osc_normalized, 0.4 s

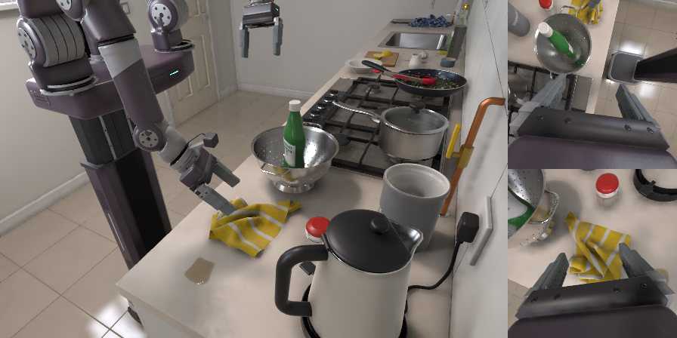R 471 -146 100, 59 30 -75, 45 -89 0, 94. L 369 207 333, 13 -39 -91, -99 -4 -13, 94. Camera 824 -604 553, -44 71 -56, 87 49 -6

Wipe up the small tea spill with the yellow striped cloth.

[0.050, 0.027, -0.148, 0.000, 0.000, 0.000, -1.00, 0.003, 0.000, -0.001, 0.000, 0.000, 0.000, -1.00]
